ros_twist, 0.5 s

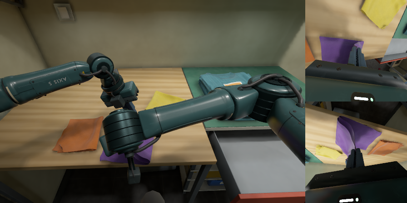R 387 77 916, 53 13 -84, -46 88 -15, 3. L 507 73 909, 5 -35 -93, -8 -93 35, 3. Base. Head 0 40. Camera 114 0 1294, 77 0 -64, 0 -100 0

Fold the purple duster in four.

right_twist: {linear: {x: 0.003, y: 0.055, z: -0.036}, angular: {x: -0.28, y: -0.08, z: 0.45}}
right_gripper: {position: 0.006}
left_twist: {linear: {x: 0.006, y: 0.050, z: -0.035}, angular: {x: -0.07, y: 0.02, z: -0.01}}
left_gripper: {position: 0.006}
cmd_vel: {linear: {x: 0.000, y: 0.000}, angular: {z: 0.000}}
head: {pan: 0.00, tilt: 0.00}
